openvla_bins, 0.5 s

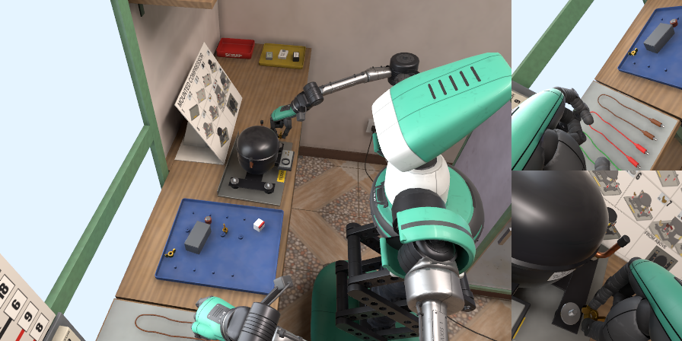R 90 -135 1459, 0 69 72, -96 -21 21, 4, tips 15 32 125, 16 59 126, 7 44 64, -10 43 57, -22 41 52. L -72 328 806, -1 68 73, 80 45 -40, 27, tips 16 -18 106, 17 -76 107, 6 -43 74, -10 -40 66, -21 -39 59. Base. Camera 1848, 0 -69 -73

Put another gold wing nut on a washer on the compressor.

127 128 127 128 128 128 0 128 128 128 128 128 128 128 128 129 128 128 129 128 128 129 128 128 128 128 128 128 71 128 128 128 128 128 128 128 128 128 128 128 128 128 128 128 128 128 128
